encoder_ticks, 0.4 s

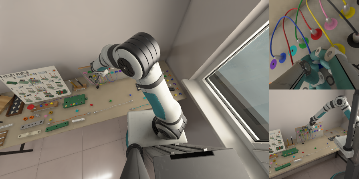R joints -47 31 104 -55 25 84, 565 414 203, 58 11 -81, 79 14 59, 28, tips 0 28 100, 6 -6 143, 13 15 146, -11 15 146, -7 -6 144. Torso joints 709. Base. Camera 1 182 837, 48 -4 -87, -8 -100 0
1515,2395,3230,1419,2335,2998,28,0,28,100,6,-6,143,13,15,146,-11,15,146,-7,-6,144,709,0,0,2048

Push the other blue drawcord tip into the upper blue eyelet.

1523,2407,3210,1439,2333,2969,44,0,28,101,-11,3,131,13,27,151,-21,28,147,11,2,131,709,0,0,2048
